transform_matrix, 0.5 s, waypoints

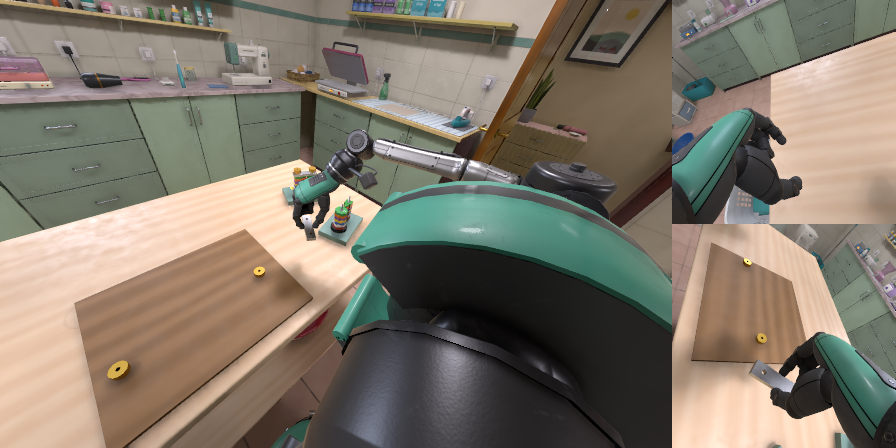R 332 -438 935, 1 0 -100, 72 70 1, 8, tips 15 32 124, 15 65 125, 7 44 64, -10 43 57, -22 41 52. L 550 303 1001, 0 -26 -97, -100 0 0, 31, tips 15 -15 124, 15 -79 125, 6 -44 74, -10 -40 66, -21 -39 60. Base. Head -61 36. Camera 103 -77 1294, 31 -71 -63, -87 -49 12
right matrix: -0.699 0.715 0.008 0.332 0.715 0.699 0.003 -0.438 -0.004 0.008 -1.000 0.935; gripper: 0.008; thumb: 0.015 0.032 0.124; index: 0.015 0.065 0.125; middle: 0.007 0.044 0.064; ring: -0.010 0.043 0.057; little: -0.022 0.041 0.052
left matrix: 0.001 -1.000 0.002 0.550 -0.966 -0.001 -0.257 0.303 0.257 -0.002 -0.966 1.001; gripper: 0.031; thumb: 0.015 -0.015 0.124; index: 0.015 -0.079 0.125; middle: 0.006 -0.044 0.074; ring: -0.010 -0.040 0.066; little: -0.021 -0.039 0.060
base: 0.000 0.000 0.000
head: -1.063 0.624

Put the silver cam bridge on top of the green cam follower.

right matrix: -0.241 0.971 0.007 0.320 0.971 0.241 -0.001 -0.573 -0.003 0.006 -1.000 0.953; gripper: 0.000; thumb: 0.016 0.038 0.122; index: 0.016 0.059 0.123; little: -0.021 0.041 0.052
left matrix: 0.001 -1.000 0.001 0.550 -0.966 -0.002 -0.257 0.303 0.257 -0.001 -0.966 1.001; little: -0.021 -0.039 0.059
head: -1.060 0.623
